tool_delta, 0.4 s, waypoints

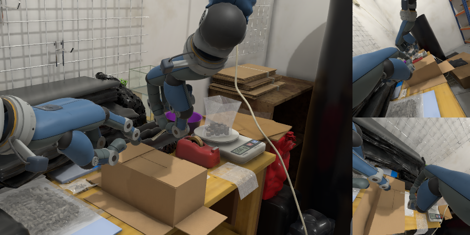R 4 331 844, 5 99 15, -53 -10 84, 0, tips 28 63 176, 34 84 179, 11 72 101, -19 69 90. L -131 367 690, 23 89 40, -43 46 -78, 0, tips 56 -124 151, 50 -176 193, 9 -65 103, -18 -60 95. Camera 493, 2 33 94, 100 -6 0

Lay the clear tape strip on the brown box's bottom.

R549481505502495472500t502506497i501493496m500499501r500500500 L500501501500499500500t500500500i500500500m500500500r500500500
